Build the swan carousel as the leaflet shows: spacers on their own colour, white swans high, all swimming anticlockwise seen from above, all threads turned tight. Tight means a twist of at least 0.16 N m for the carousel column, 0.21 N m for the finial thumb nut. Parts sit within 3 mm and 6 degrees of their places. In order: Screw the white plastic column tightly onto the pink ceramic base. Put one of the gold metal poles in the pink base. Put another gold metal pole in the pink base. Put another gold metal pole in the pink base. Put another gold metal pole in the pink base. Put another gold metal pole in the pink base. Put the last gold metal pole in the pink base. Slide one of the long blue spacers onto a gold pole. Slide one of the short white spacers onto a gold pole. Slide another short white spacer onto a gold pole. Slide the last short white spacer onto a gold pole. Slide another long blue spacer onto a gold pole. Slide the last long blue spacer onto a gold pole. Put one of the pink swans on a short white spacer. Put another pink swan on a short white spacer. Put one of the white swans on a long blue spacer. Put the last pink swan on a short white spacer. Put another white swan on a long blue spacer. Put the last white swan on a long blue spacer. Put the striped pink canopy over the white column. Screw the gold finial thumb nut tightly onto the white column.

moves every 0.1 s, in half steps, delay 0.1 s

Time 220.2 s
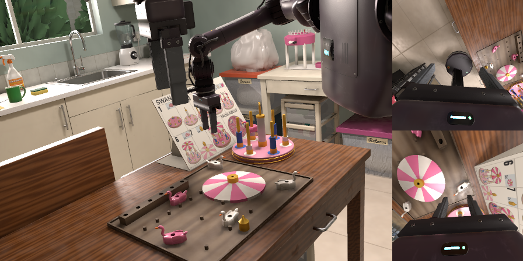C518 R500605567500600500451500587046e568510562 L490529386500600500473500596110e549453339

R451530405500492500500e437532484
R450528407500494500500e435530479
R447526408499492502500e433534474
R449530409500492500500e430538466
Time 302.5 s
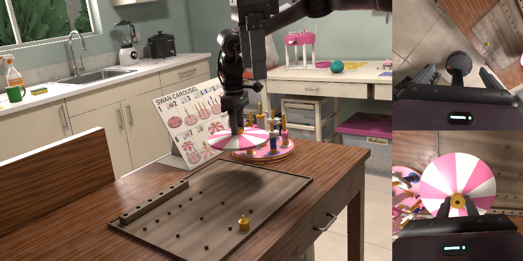C518 R525601554500600500449500414035e594505550 L523529410500600500499500600110e568453349

R540430575502484501500
R542432576500484500500
R540440575500486500500
R540450575501486498500
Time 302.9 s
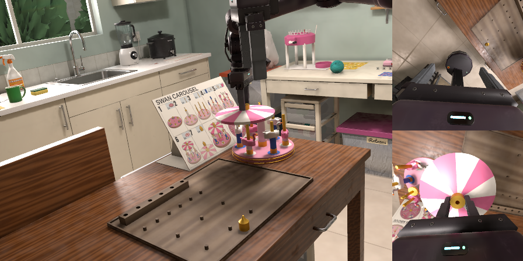C518 R534586571500600500461500408035e604500555 L523529410500600500499500600110e568453349

R540464575501484498500e499486497
R538476575502484501500e499488497
R540488575502484501500
R539496573502486501500
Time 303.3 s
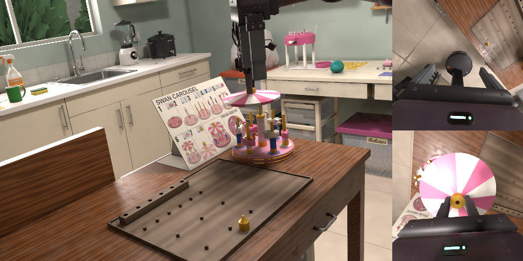C518 R542579589500600500472500404035e607497555 L523529410500600500499500600110e569453349

R535504562500488500500
R526508548500490500500
R517512527503494499500
R511514511503496499500
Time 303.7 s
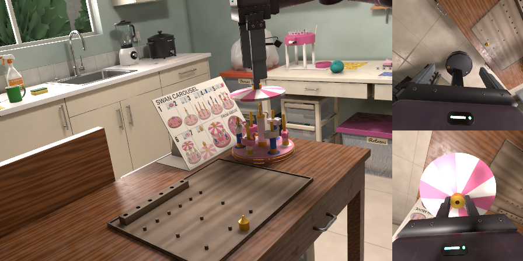C518 R549580603500600499481499402035e604498554 L523529410500600500499500600110e569453349

R506514500
R504510495
R504506495
hold
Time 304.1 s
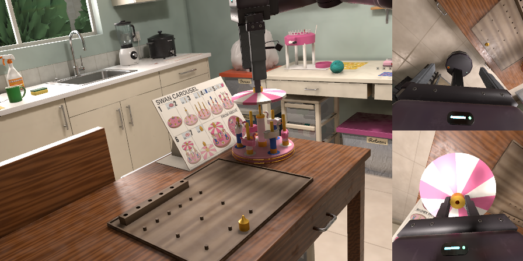C518 R550584605500600500483500401035e604500554 L523529410500600500499500600110e569453349

hold
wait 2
R502494494
R503494493
hold
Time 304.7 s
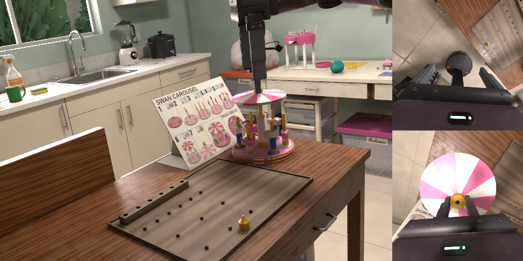C518 R550584605500600500483500401035e603500554 L523529410500600500499500600110e569453349

hold
hold
R504506495
R504514495
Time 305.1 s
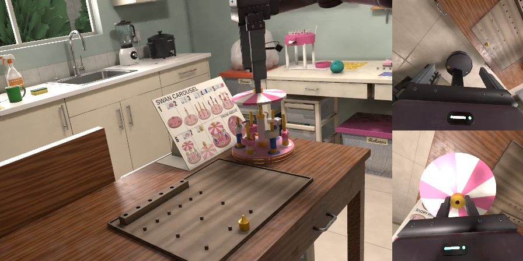C518 R550584605500600500483500401035e604500554 L523529410500600500499500600110e569453349

R503516497
R503516497
R502518494
R502520494
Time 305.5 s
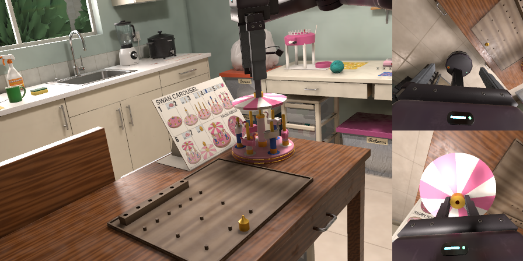C518 R551589605500600500483500401035e604503555 L523529410500600500499500600110e569453349

R503528497
R503534497
R502534496
R502530496
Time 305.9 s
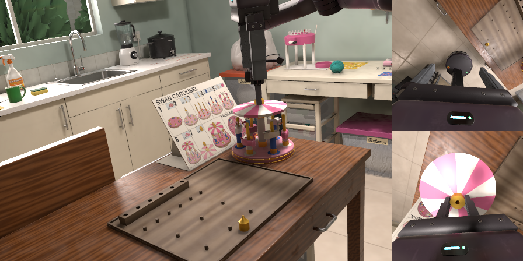C518 R551596605500600500483500401035e603505554 L523529410500600500499500600110e569453349

R504518495
R502506494
R502500494
hold
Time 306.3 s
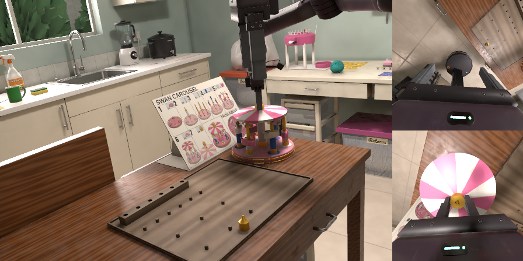C518 R551600605500600500483500401035e602508554 L523529410500600500499500600110e569453349

hold
R503498497500500500512
hold
hold
hold
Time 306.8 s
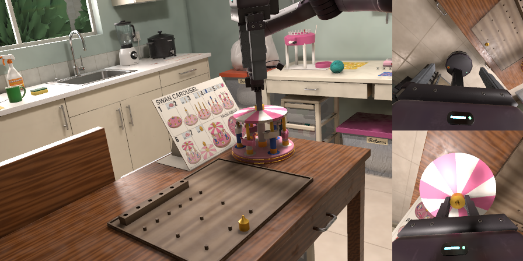C518 R550600605500600500483500401035e601508554 L523529410500600500499500600110e569453349

hold
hold
hold
hold
R504480495
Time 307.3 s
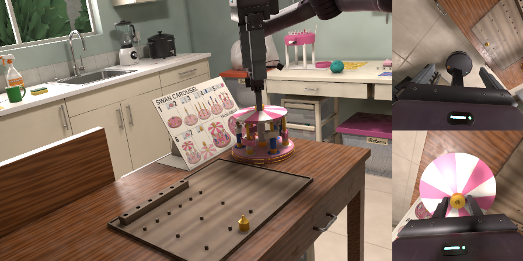C518 R550600605500600500483500401047e601508554 L523529410500600500499500600110e569453349

R502464494
R501456487
R499454478500496500500
R492462453500490500500
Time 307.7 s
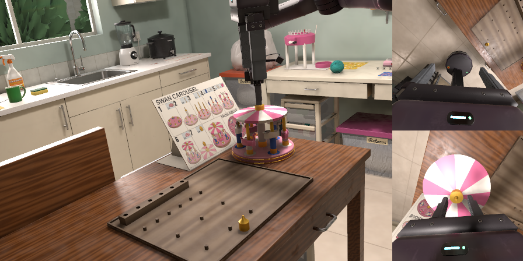C518 R550593604500600500484500401047e603505555 L523529410500600500499500600110e569453349

R485474427500484500500
R482486408500480500500
R478496397500478500500e512488503
R477506395500476500500
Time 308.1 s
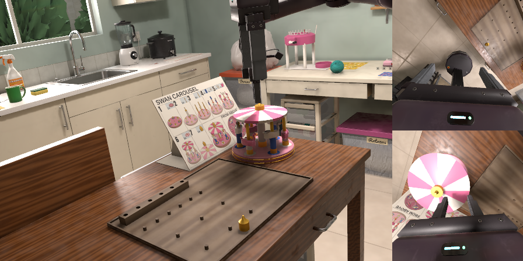C518 R546589587500600501497501400047e611501557 L523529410500600500499500600110e569453349

R477514395500476500500
R476522397498478499500
R476526397498478499500
R476528397499476502500
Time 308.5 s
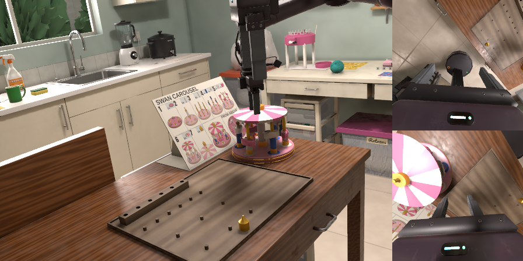C518 R540593564500600501515500401047e611500557 L523529410500600500499500600110e568453349

R476530397499476502500
R477532395500478500500e448502478
R474532396500478500500e442502473
R474530396497478501500e443510471
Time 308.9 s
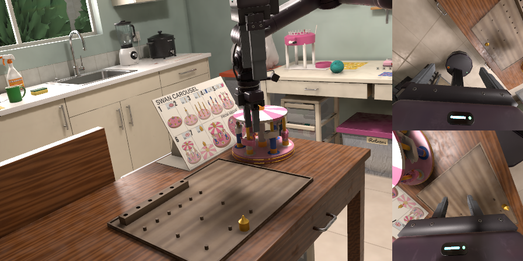C518 R534600542500600501532501405047e603501554 L523529410500600500499500600110e569453349

R476532397497476501500e440512466
R477534399500476500500
R478532397500478500500
R477530395500478500500
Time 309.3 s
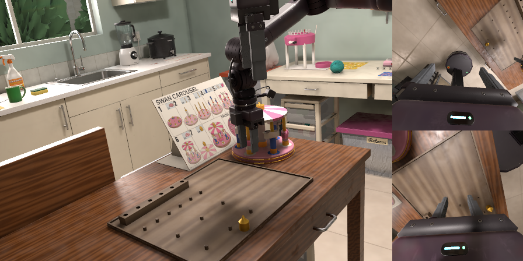C518 R528608519500600500549500413047e590504547 L523529410500600500499500600110e569453349

R476532397499478502500
R475532399499478502500
R475532399500476500500
R475534399500476500500
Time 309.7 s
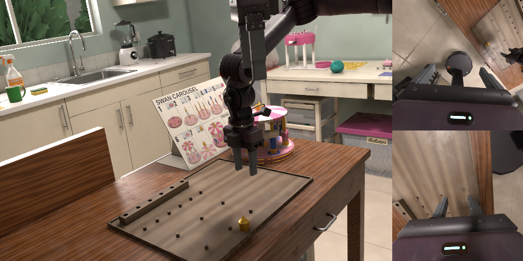C518 R522616496500600500563500423047e576508535 L523529410500600500499500600110e569453349

R478534402499478502500
R481532416499482502500
R487532434499486502500
R493530460500490500500
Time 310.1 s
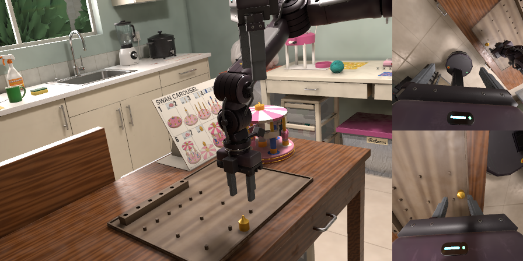C518 R517624476500600500575500433047e566514519 L523529409500600500499500600110e569453349

R498526484
R500522496
R502518501499500502500
hold
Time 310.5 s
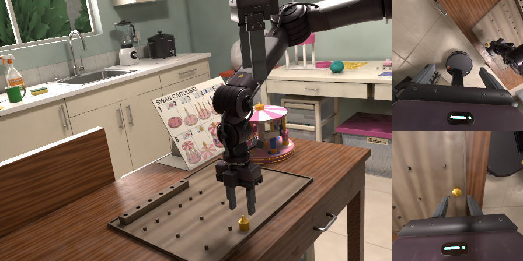C518 R516630472500600500577500436047e564519512 L523529409500600500499500600110e569453349

R504500502
hold
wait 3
R501500503
R502500505e495496491
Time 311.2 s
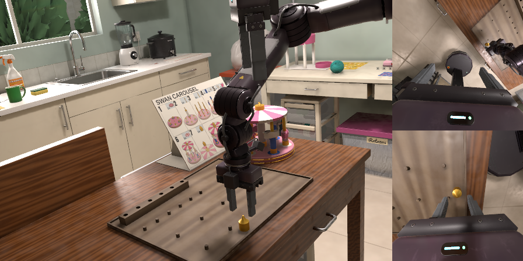C518 R516630472500600500577500436047e564520512 L523529409500600500499500600110e569453349

Re495496491
hold
R502498501
hold
R502500501
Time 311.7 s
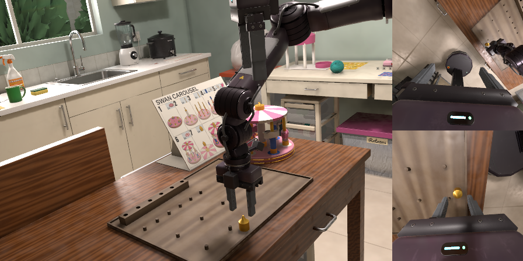C518 R516630473500600500577500436047e563519512 L523529409500600500499500600110e569453349

R502506501
R502514501
R504526502
R504538502
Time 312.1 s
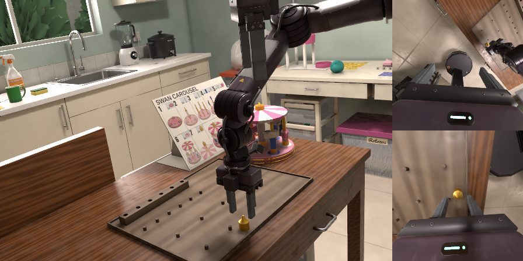C518 R516633473500600500577500436047e563520511 L523529409500600500499500600110e569453349

R503542499
R502536501
R502522501
R502510501
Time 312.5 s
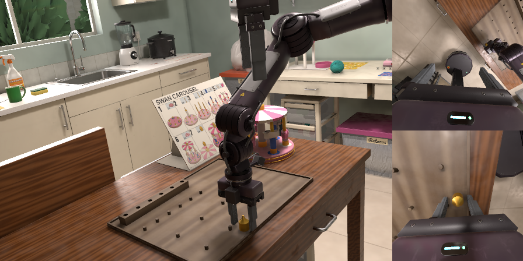C518 R516642473500600500577500436047e563525508 L523529409500600500499500600110e569453349

hold
hold
hold
R503504499500500500472
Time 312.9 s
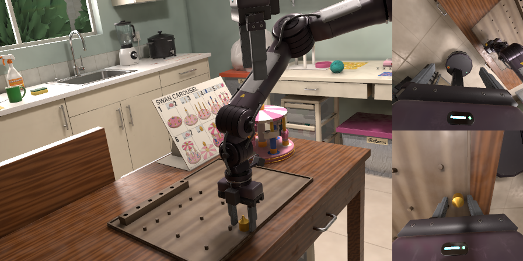C518 R516642473500600500577500436047e563526508 L523529409500600500499500600110e568453349

hold
hold
hold
R500504504
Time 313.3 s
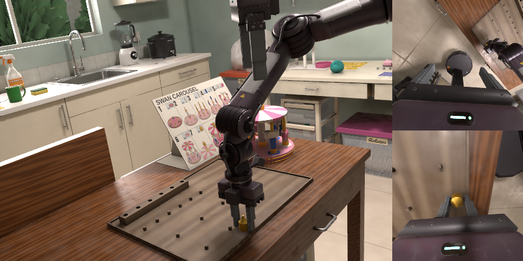C518 R516642472501600499577499436028e563526507 L523529409500600500499500600110e568453349

hold
hold
R500504504501500503491
hold
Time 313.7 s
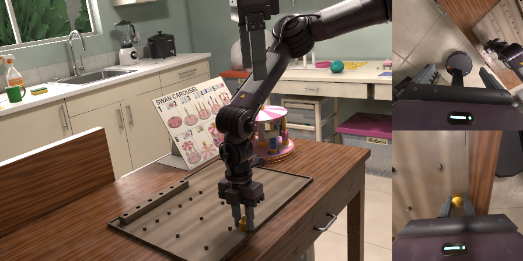C518 R516642472501600499577499436027e563526507 L523529409500600500499500600110e568453349

hold
R500490504
R500472506
R502442510
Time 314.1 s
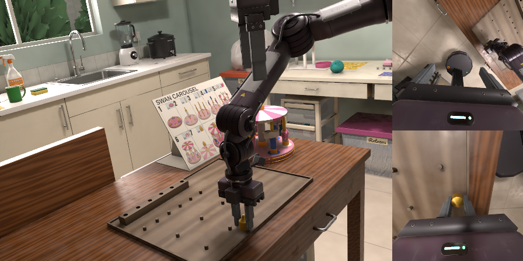C518 R516640473500600500577500436027e563526508 L522529409500600500499500600110e568453349

R509418519
R516418544500502500500
R522432572
R523448590501502498500
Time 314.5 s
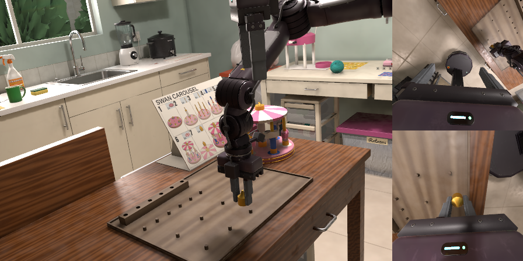C518 R518624480499600500576501435027e565515518 L523529409500600500499500600110e569453349

R525460600501504498500
R527464600
R529464601500502500500
R529464601500504500500
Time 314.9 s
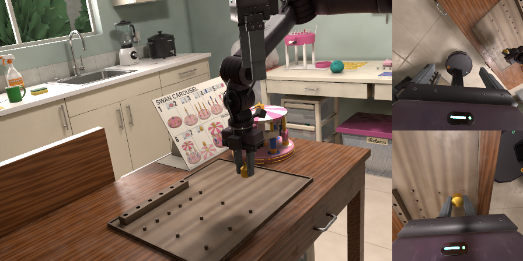C518 R523615502499600500575501434027e576507534 L522529410500600500499500600110e568453349

R527464600
R527464600501502498500e547478537
R527464600501504498500e549476534
R525464600500504500500e550492532
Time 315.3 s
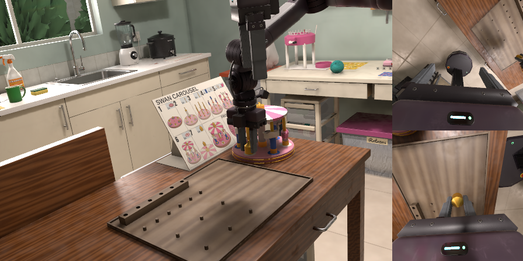C518 R529607525500600500573500432027e589502546 L523529410500600500499500600110e569453349

R527466600500504500500e550502530
R527468600e545498523
R528466599502502501500e540498519
R528466599503504499500e531496513
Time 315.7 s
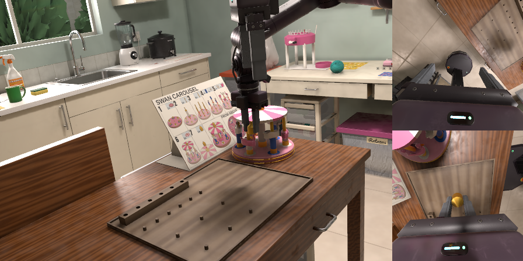C518 R535600547499600499572500430027e602500553 L523529410500600500499500600110e569453349

R526470598e525492508
R526472598500504500500
R525470600
R528472599
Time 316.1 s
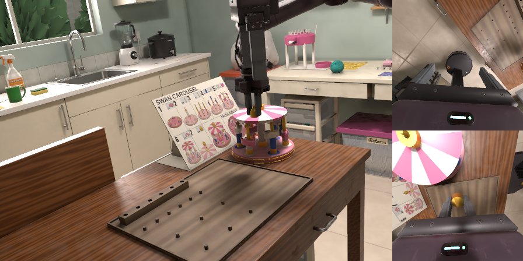C518 R541594570499600499570500428027e609499556 L523529410500600500499500600110e569453349

R527476596503504499500
R527480596
R526482593500502500500
R520484580500502500500
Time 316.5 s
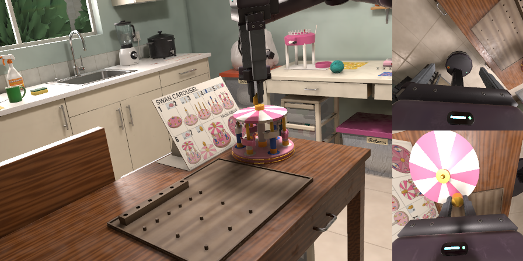C518 R547589592500600500568500427027e610499556 L523529410500600500499500600110e569453349

R516488561502502501500
R511492535
R509498515
R506506502
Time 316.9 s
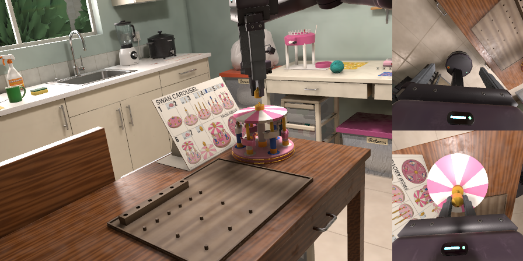C518 R549588605499600500568500426027e603501554 L523529410500600500499500600110e569453349

R503510497
hold
hold
hold
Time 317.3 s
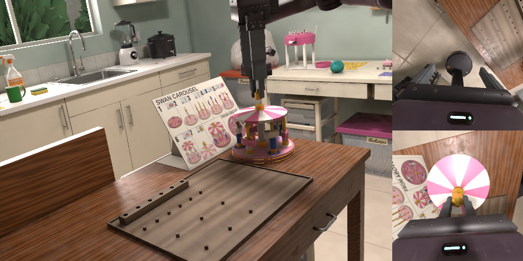C518 R550590605499600500568500426027e603502554 L523529410500600500499500600110e569453349

R503498497
hold
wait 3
R503496493
R504496491
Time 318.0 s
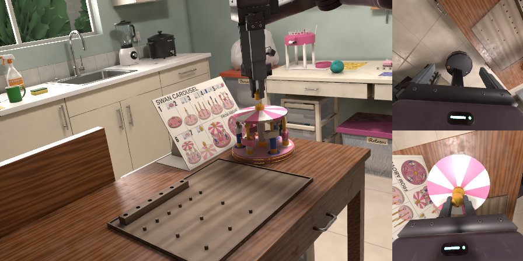C518 R550590605499600500568500426027e602502554 L523529410500600500499500600110e569453349

hold
R502496494
hold
hold
R503498497
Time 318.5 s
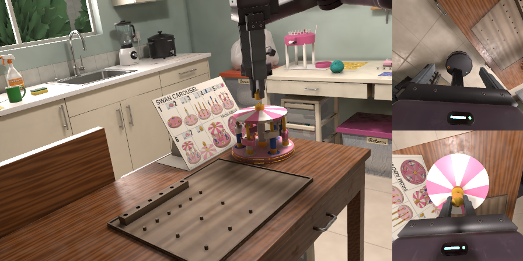C518 R550590605499600500568500426027e603501554 L523529410500600500499500600110e569453349

R503502497
R503508497
R502508496
R502508496
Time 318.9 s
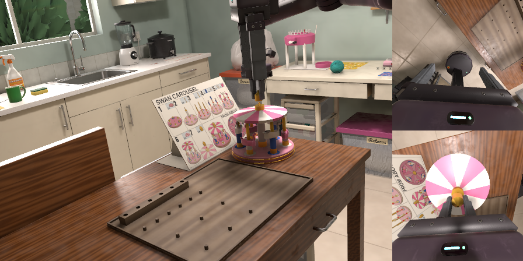C518 R550591605500600500568500426027e603502554 L523529410500600500499500600110e569453349

R503508497
R504508495
R504508495
R502510496
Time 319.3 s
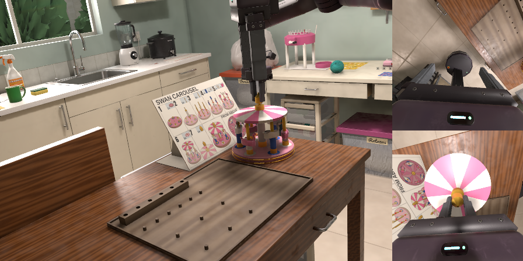C518 R550593605500600500567500426027e603503554 L523529410500600500499500600110e569453349

R501506498500502500500
R500500496
hold
hold
R500500496500534500500
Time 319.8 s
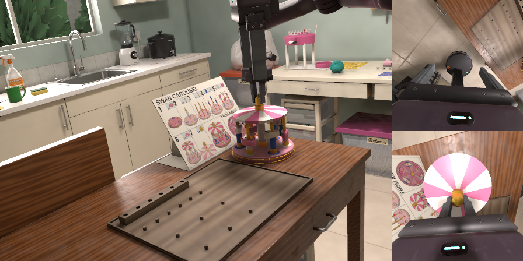C518 R550594605500600500567500426027e602504554 L523529410500600500499500600110e569453349

R499500497500570500500
R501500498500590500500
R501500498502602501500
R501500498500606500500
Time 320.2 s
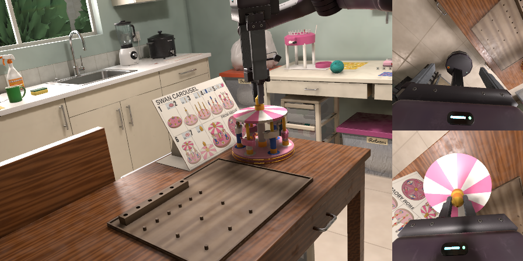C518 R550594605500600500528500404027e601506554 L523529410500600500499500600110e569453349

R501500498500608500500
R502500496502608501500
R503500497502608501500e494510498
R503500497500608500500e489500495
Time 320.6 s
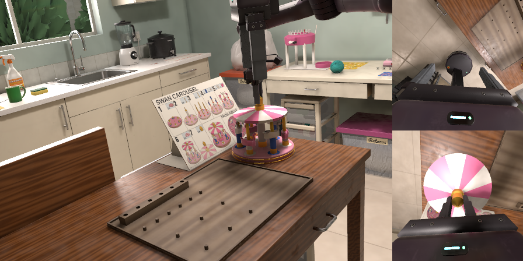C518 R550594605500600500449500414027e601509554 L523529410500600500499500600110e569453349

R503500497500608500500
R504500495502608501500
R504500495500608500500e496500498
R504500495500608500500
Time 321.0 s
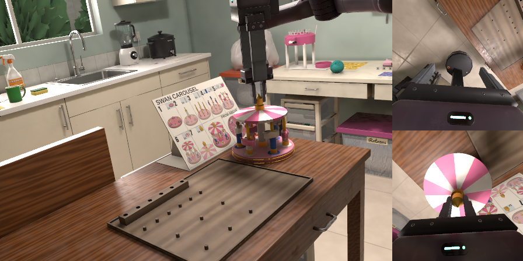C518 R550594606500600500402500480027e601510554 L523529410500600500499500600110e568453349

R504500495500608500500
R505500493500608500500e494502500
R505500493500608500500e496500498
R503500493500608500500e494498498
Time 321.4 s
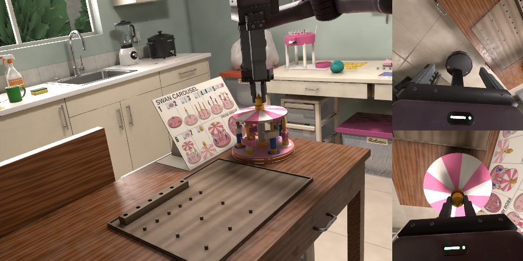C518 R551594606500600500419500559027e602509554 L523529410500600500499500600110e569453349

R503502493500606500500
R503500493500606500500
R503502493500608500500e494504498
R501502492500608500500e494496498
